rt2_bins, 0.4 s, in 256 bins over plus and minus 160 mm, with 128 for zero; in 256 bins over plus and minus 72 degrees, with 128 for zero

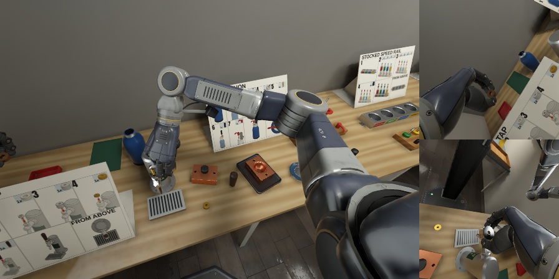R 428 -2 272, 13 7 -99, -86 51 -7, 27, tips 15 26 124, 24 68 125, 6 68 125, -10 42 56, -22 42 51. L 493 363 378, 32 12 -94, -89 39 -25, 14, tips 15 -31 124, 24 -60 125, 6 -60 125, -10 -43 56, -22 -42 51. Base. Head -17 49. Camera 109 -22 726, 63 -20 -75, -30 -95 0

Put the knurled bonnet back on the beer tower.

0 143 167 136 121 140 140 221 128 128 128 128 128 128 128 128 128 128 128 128 128 128 128 128 129 128 128 128 128 254 128 128 128 128 128 128 128 128 128 128 128 128 128 128 128 128 128 128 128 128
